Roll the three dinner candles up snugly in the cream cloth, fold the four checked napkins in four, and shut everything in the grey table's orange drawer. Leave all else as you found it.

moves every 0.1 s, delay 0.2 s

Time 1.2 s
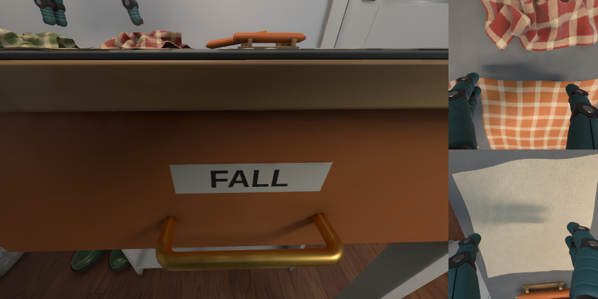C532 R539481310500600500400500503126t500425646i512574647m488574647e610436290 L441491342500600499600500496126t500575645i512426647m488426647e386444294 E503532

hold
R500498500 L500498500
R500494500e500501502 L500494500e500500501
R500489500e499500504 L500489500e500498501
R500485500e498496503 L500485500e501493501
R500481499e498492502 L500480500e502490500
R500477499501500500500e497490502 L500476499e502489501
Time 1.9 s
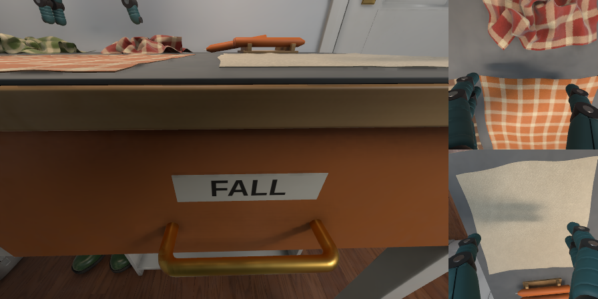C532 R541479307500600500400500504126t500425646i512574647m488574647e612437287 L444489339500600499600500496126t500575645i512426647m488426647e388446292 E503532

R500475500e497486501 L500475500501500500500e502485500
R500478500e498484500 L500478500e502483499
R500479500e498484500 L500479500e502483499
R500477501e498482500 L500477500e502481499
R500477500e498481499 L500477500e502480499
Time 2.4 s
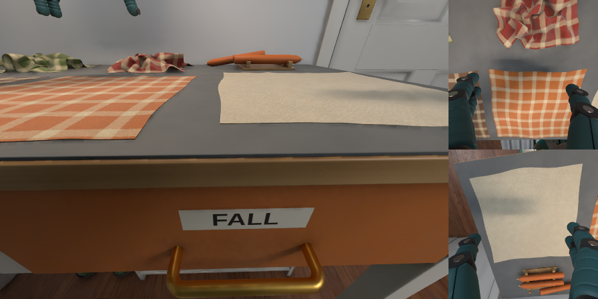C532 R540473313500600501400500504126t500425646i512574647m488574647e610437294 L443483345500600500600500495126t500575645i512426647m488426647e388445298 E503532

R500478500e498481498 L500478500e502480499
R500479500e498482498 L500479500e502482499
R501481500e498483498 L500480500e502483499
R500480500e499482498 L500480500501500500500e502481498
R500479499501500500500e498480497 L500479500e502479497
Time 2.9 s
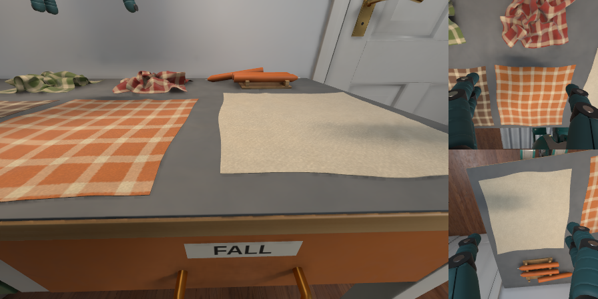C532 R537475307500600501400500505126t500425646i512574647m488574647e606442287 L441485341500600500600500495126t500575645i512426647m488426647e387449293 E503532

R500476499e498478496 L500475500e503476497
R500478500e498478495 L500477499e503477496
R500477500e498477495 L500477499e503476495
R500477499e498476493 L500477500e504475495
R500478499e498477492 L500478500e504475494
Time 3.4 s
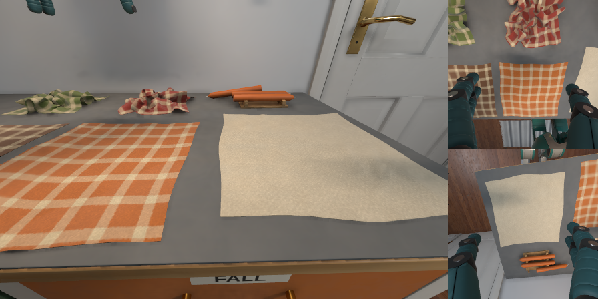C532 R539475305500600502400500504126t500425646i512574647m488574647e607443283 L442484337500600501600500496126t500575645i512426647m488426647e390449287 E503532

R500478500e497477492 L500478499501500500500e504476493
R500479500e497478491 L500478500e505476492
R501480500e497479489 L500480500500500500500e507477492
R500482500e496481488 L500483500e508478491
R500485500e495483487 L500487500499500500500e510479490
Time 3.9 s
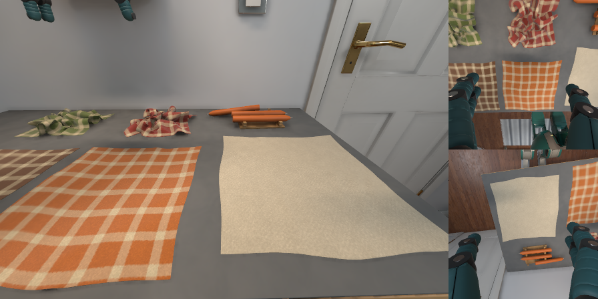C532 R536479300500600502400500505126t500425646i512574647m488574647e602447274 L439489334500600502600500495126t500575645i512426647m488426647e389453281 E503532

R500492501499500500500e494488488 L500493501e511484491
R500498502e495497493 L500499501499500500500e509493495
R501503502499500500500e497505500 L500505501498500500500
R500503502 L500505501
R500498501
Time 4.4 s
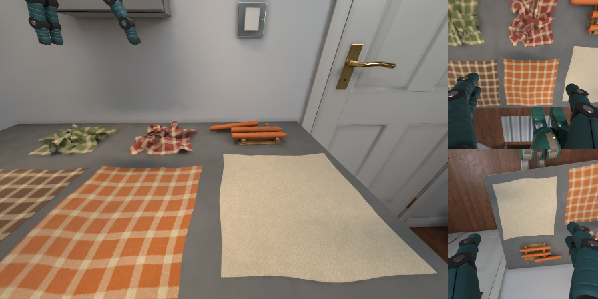C533 R539487302500600500400500504126t500425646i512574647m488574647e603452269 L442497334500600499600500496126t500575645i512426647m488426647e397456277 E503532

hold
L500496499
E503501
E521507
E552518
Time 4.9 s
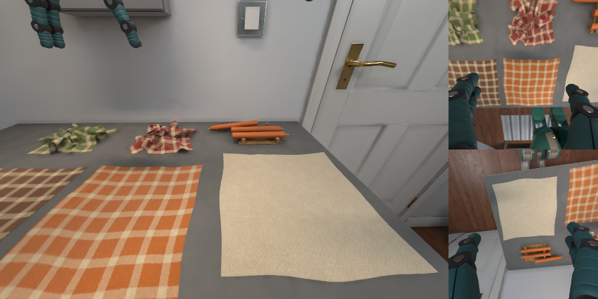C532 R539487300500600500400500504126t500425646i512574647m488574647e602453268 L442497333500600499600499495126t500575645i512426647m488426647e397456277 E503532

E585529
E608537
E613539
E597533
E565522
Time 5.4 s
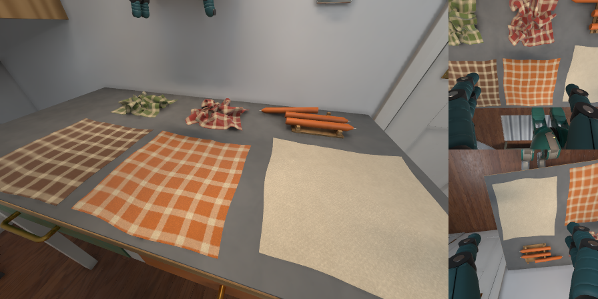C538 R561483288500600500406500535126t500425646i512574647m488574647e612450237 L478494348500600499594499465126t500575645i512426647m488426647e418453308 E523539

hold
hold
hold
hold
hold
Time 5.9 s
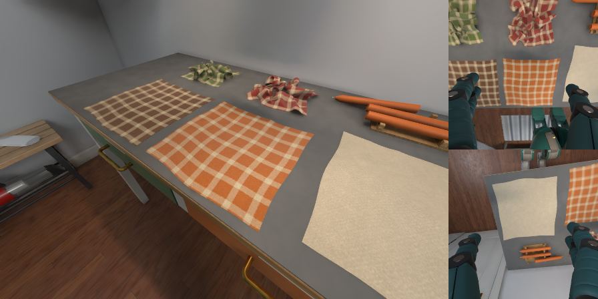C545 R581484262500600500423500564126t500425646i512574647m488574647e613451198 L524495347500600499577499436126t500575645i512426647m488426647e454454329 E540545

hold
R500500500
R501505501499500500500e502506503 L500505500
R501513501498500501500e506518508 L501515501499500501500e502513507
R501522502e511530512 L501524501e503524513
R501525502499500501500e513535513 L501526501499500501500e501530515
R500525500e513536512 L500525500e499530514
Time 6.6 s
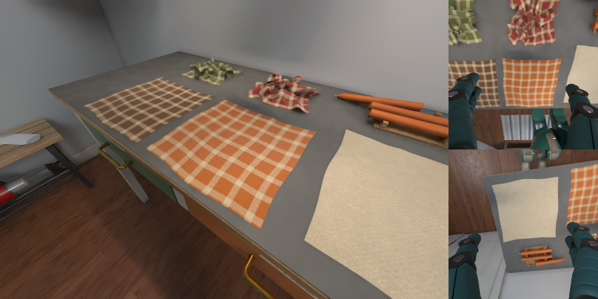C545 R582487262499600498423500564126t500425646i512574647m488574647e614453199 L525498347499600498576500435126t500575645i512426647m488426647e455455330 E540545

R499522499e511532511 L500521500e499528512
R499519499e509529510 L499518499e500528511
R500516499e508525509 L499516499e500526509
R500518500e507522507 L500518500e500526508
R499519500e506522506 L500519500e501528507
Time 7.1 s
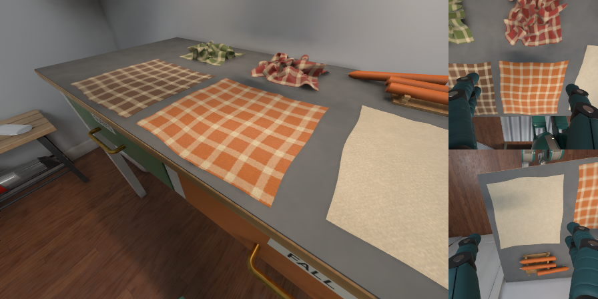C545 R579481265498600498424500565126t500425646i512574647m488574647e616452208 L523493351498600497576500435126t500575645i512426647m488426647e452452342 E540545

R499518499501500499500e505520505 L500517499e501526506
R500518499e505519503 L499516500501500500500e500525505
R500518499e504520504 L499517500e501526505
R499517500e503519504 L500517500501500499500e501525504
R499516500e503517503 L500516500e501522503
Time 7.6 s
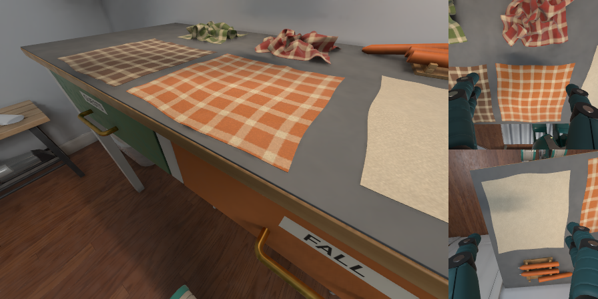C545 R574481267499600499423500564126t500425646i512574647m488574647e616453213 L517491352498600498576500436126t500575645i512426647m488426647e447455346 E540545

R500515500e503515502 L500514500e501519503
R500515499500500499500e502517503 L500514499e502521504
R500511499501500499500e502515503 L500511499e503520503
R500505500 Le502512501
Re500502501 L500500500501500499500e501504500
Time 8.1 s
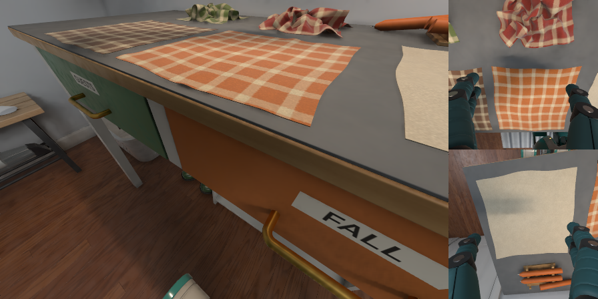C545 R579476269500600499423501564126t500425646i512574647m488574647e622449217 L522486354499600499576500435126t500575645i512426647m488426647e453454350 E540545

R499500500
hold
R500500501
hold
E490496
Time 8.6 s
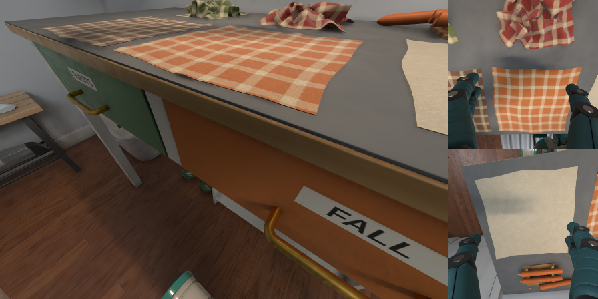C545 R581473266500600500423500564126t500425646i512574647m488574647e625448214 L524483351500600500576500436126t500575645i512426647m488426647e455454347 E540545

E467484
E434468
E402453
E378441
E368437
E373439
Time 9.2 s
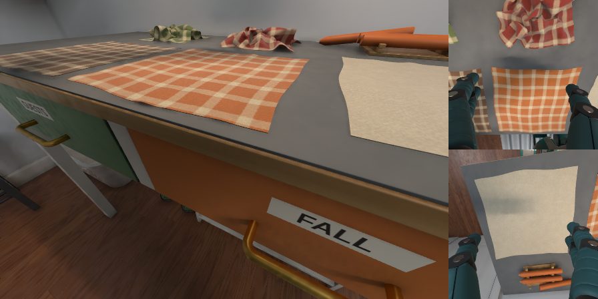C540 R573474282500600500414500550126t500425646i512574647m488574647e624449238 L502484356500600500586500449126t500575645i512426647m488426647e435455341 E527539

E394449
E426465
hold
hold
hold
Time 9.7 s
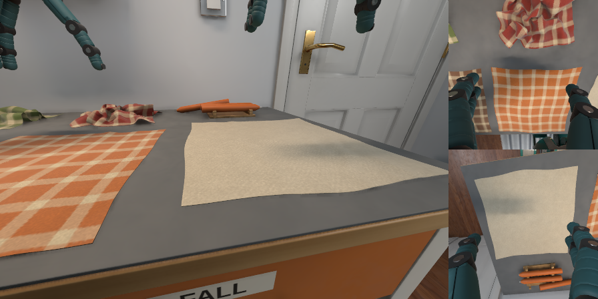C523 R525480312500600500401500488126t500425646i512574647m488574647e593455308 L425491329500600500599500511126t500575645i512426647m488426647e380462277 E493523

hold
hold
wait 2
R499501503500497500500t500508500i500492500m500492500
R497503507501494500500t500512500i500488500m500488500e498497500
R496504509501493499500t500511500i500489500m500489500e499495500
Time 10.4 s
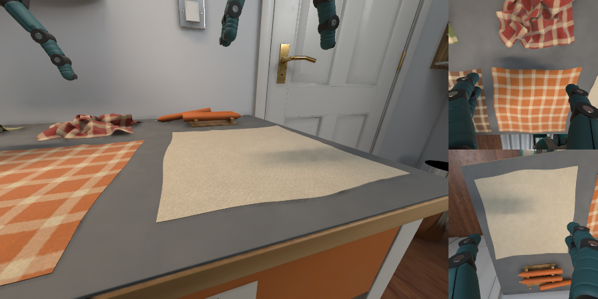C520 R519482309500600500402500480126t500425646i512574647m488574647e587457311 L418493317500600500598500520126t500575645i512426647m488426647e378463261 E488520

R496504510501492499500t500509499i500490499m500490499e499495500
R495504511501491500500t500507500i500489500m500489500e499492499
R494504512501490500500t500506500i500489500m500489500e500491500
R494505513501489499500t500506500i500488500m500488500e498491498
R494506514501488499500t500507500i500489500m500489500e498491499 L500501500499500500500
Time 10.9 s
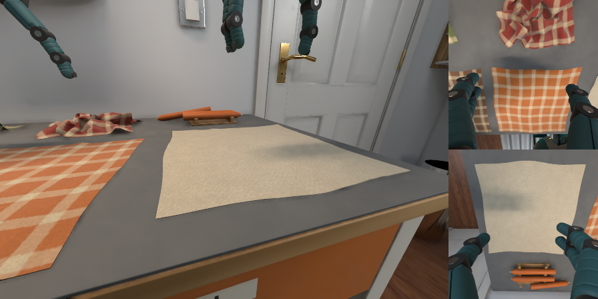C520 R517483314501600501406502467098t500441646i512556647m488556647e586454311 L418492317500600500598500520126t500575645i512426647m488426647e378463262 E488520

R493506514501488500500t500507500i500489500m500489500e498491499
R493506514501488500500t500508500i500488500m500488500e497494500
R493506515502487500500t500509500i500488500m500488500e496493500
R493507516502486499500t500509500i500488500m500488500e495492500
R493506517502486499500t500509500i500488500m500488500e494495501
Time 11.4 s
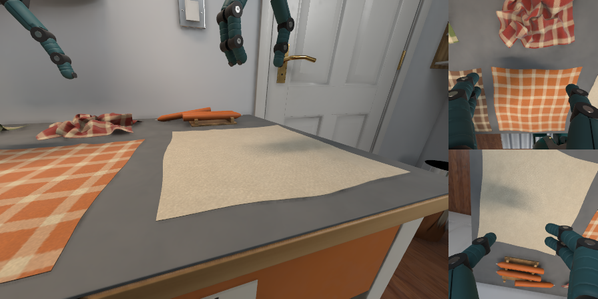C520 R514487322502600503415503447072t500451646i512539647m488539647e585450311 L418492317500600499598500520126t500575645i512426647m488426647e378463262 E488520

R492507517502486499500t500511500i500494500m500494500
R492507517502486499500t500512500i500494500m500494500
R492507517501486499500t500512500
R492507518502485500500t500503499i500496499m500496499
R492507518502485500500t500510497i500491497m500491497
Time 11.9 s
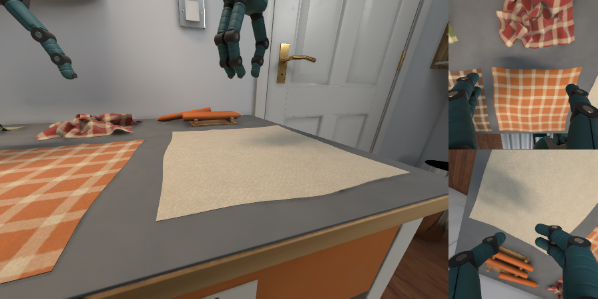C520 R510490330502600507431506428045t500464646i512526647m488526647e581449312 L418492317500600499598500520126t500575645i512426647m488426647e378463262 E488520

R492507518502485499500t500503499i500498499m500498499
R492507518502485499500t500509498i500495499m500495499
R492507517502485499500t500500501i500504501m500504501
R492507517502485499500
R493507517502486499500
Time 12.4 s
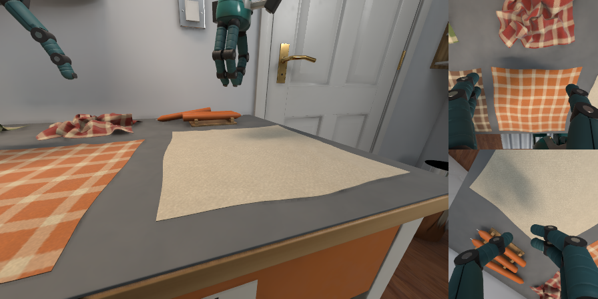C520 R505495341501599510456510411025t500477644i512519645m488519645e576452314 L418492317500600499598500520126t500575645i512426647m488426647e378463262 E488520

R493507517501486499500
R493507517501486500500i500501501m500501501
R492507516502486500500
R493507516502487499500
R493506515502487499500
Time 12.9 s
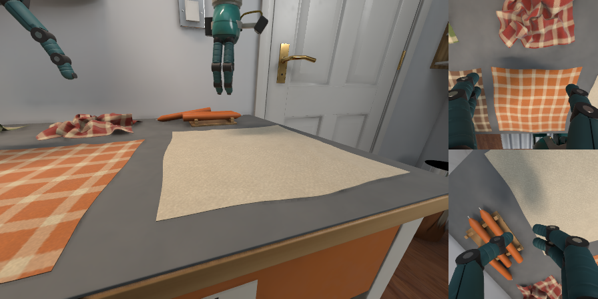C520 R501498350499599512482512402029t500476645i512522646m488522646e571455315 L418492317500600499598500520126t500575645i512426647m488426647e378463262 E488520

R494506515502488500500
R494505514501489500500
R494505513501489499500
R494504512502490499500
R495505511502491500500
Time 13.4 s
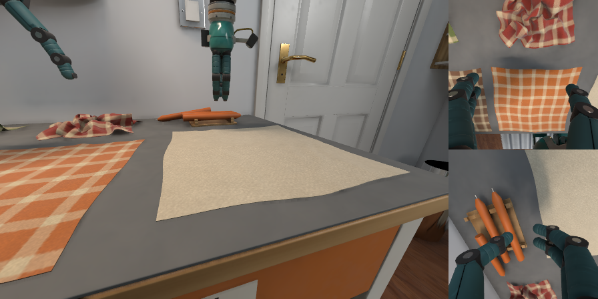C520 R498502359497599515506515401030t500476645i512523647m488523647e566457316 L418492317500600499598500520126t500575645i512426647m488426647e378463262 E488520

R496504510501491500500
R496504509501492500500
R496503508501493500500
R497503507501495499500
R498502506501496500500
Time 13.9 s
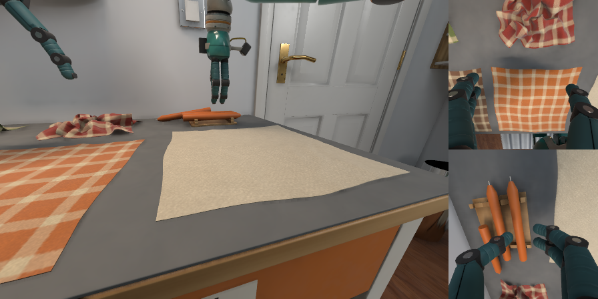C520 R495504365495599516523517404030t500476645i512523647m488523647e562458317 L418492317500600499598500520126t500575645i512426647m488426647e378463262 E488520

R498501503500497500500
hold
hold
hold
R500503500t500501500i500498499m500498499
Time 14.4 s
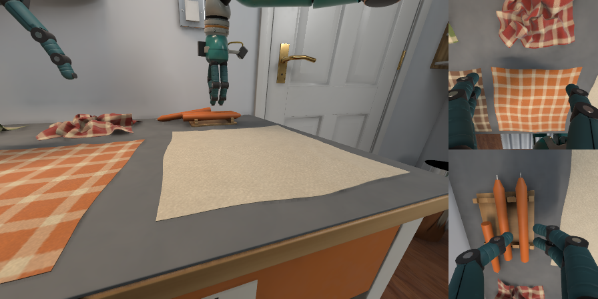C520 R494505367495599516530517406030t500476645i512523647m488523647e560459317 L418492317500600499598500520126t500575645i512426647m488426647e378463262 E488520

R499506501t500504499i500495499m500495499e500500500
R497509501500501500500t500501500i500498500m500498500e498501500
R497509500t500503499i500497499m500497499
R497510500t500499501i500502501m500502501
R499510501
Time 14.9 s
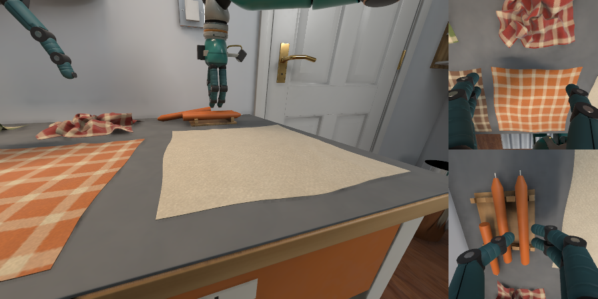C520 R493507367495599516529517406025t500478645i512520646m488520646e559459317 L418492317500600499598500520126t500575645i512426647m488426647e378463262 E488520

R499509501
R499510501i500501500m500501500
R500510501
R500509502
R499508502
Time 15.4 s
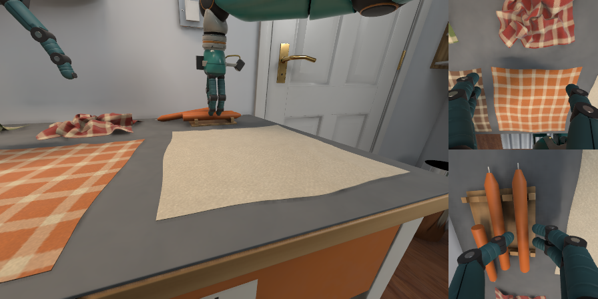C520 R492513368495599516529517406027t500477646i512521647m488521647e559462317 L418492317500600499598500520126t500575645i512426647m488426647e378463262 E488520

R499507501
R500505501
R500503501
hold
R500501500
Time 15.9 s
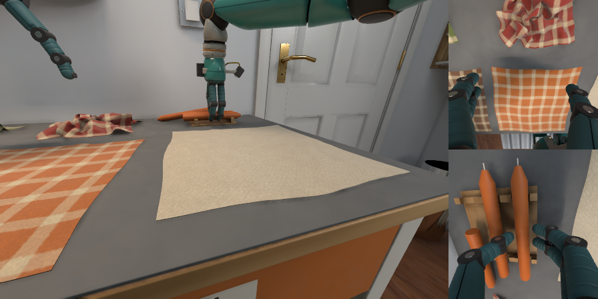C520 R492517368495599516529517406027t500477646i512522647m488522647e558464317 L418492317500600499598500520126t500575645i512426647m488426647e378463262 E488520

Rt500505500i500495500m500495500
hold
Rt500505500i500495500m500495500
R500500501t500505500i500494500m500494500
Rt500501500i500497500m500499500
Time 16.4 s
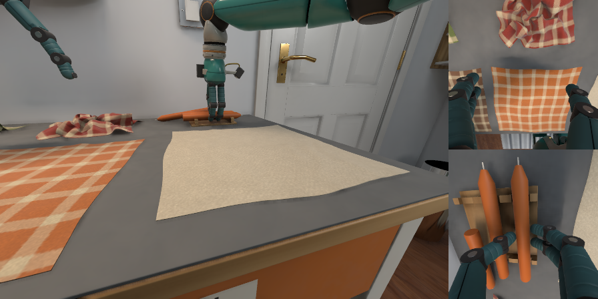C520 R492517368495599516529517406020t500481646i512518647m488518647e558464317 L418492317500600499598500520126t500575645i512426647m488426647e378463262 E488520

Rt500505498i500497498m500497498
Rt500509496i500494497m500494497
Rt500512495i500492497m500491497
hold
hold
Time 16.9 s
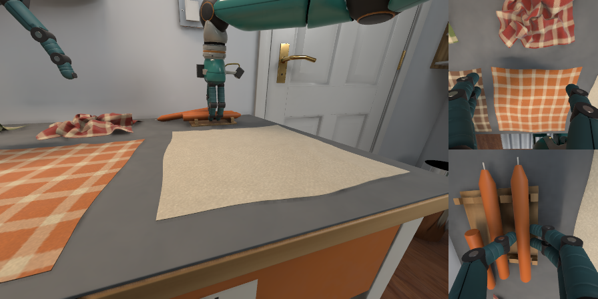C520 R492517369495599516529517406017t500482646i512516646m488516646e558464317 L418492317500600499598500520126t500575645i512426647m488426647e378463262 E488520

Ri500492497
R500499501
hold
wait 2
R500496500
R500492499
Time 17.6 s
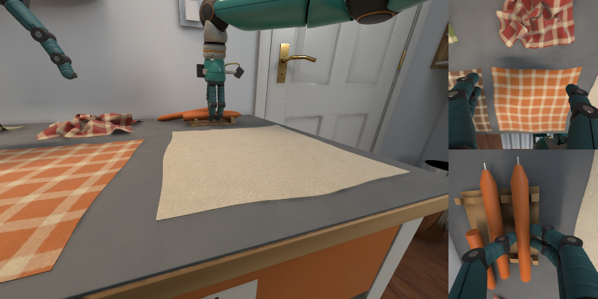C520 R492517369495599516529517406016t500483645i512516646m488516647e558464317 L418492317500600499598500520126t500575645i512426647m488426647e378463262 E488520

R500489499
R500488499
R500488499
R501489497
R503492493
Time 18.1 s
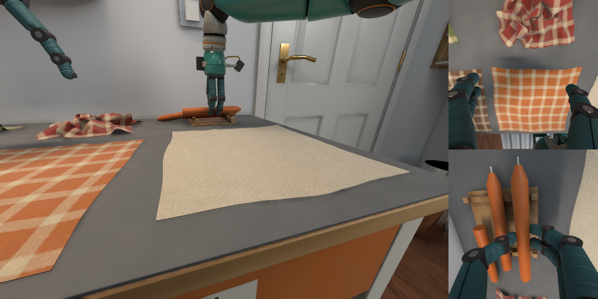C520 R492512369495599516529517406016t500483645i512516646m488516647e558462317 L418492317500600499598500520126t500575645i512426647m488426647e378463262 E488520

R505494487499500500500
R509495479497501499500
R512495472496501499500e521493498
R514496467496501499500e522493498
R515496465496501498500
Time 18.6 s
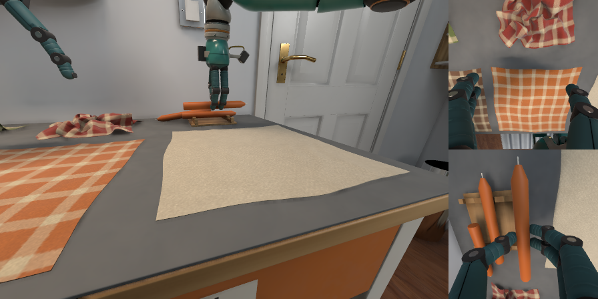C520 R495508361496599514528515405016t500483645i512516646m488516647e562460317 L418492317500600499598500520126t500575645i512426647m488426647e378463262 E488520

R515498466495501498500
R514498468495500499500
R513500471496500499500
R512502472497501499500
R511504472497501499500
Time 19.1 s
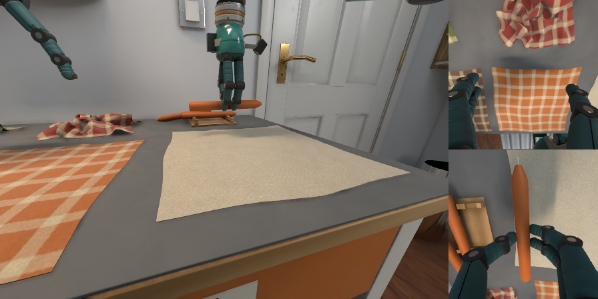C520 R503507343498600507527507404016t500483645i512516646m488516647e574459315 L418492317500600499598500520126t500575645i512426647m488426647e378463262 E488520

R511506472
R511509473498501499500
R511509473497501499500
R510509476e512501496
R508509480498500500500e512500496
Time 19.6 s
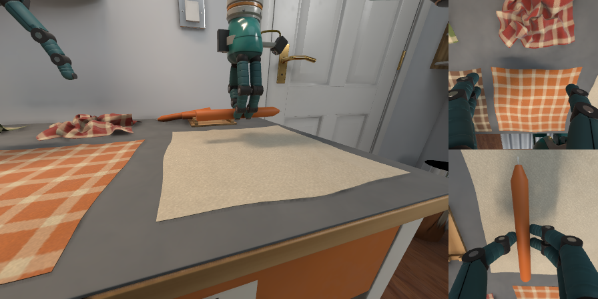C520 R509510327500600503526503403016t500483645i512516646m488516647e583460313 L418492317500600499598500520126t500575645i512426647m488426647e378463262 E488520

R506509485
R504509489
R502508494499500500500
R501507498
R500507499
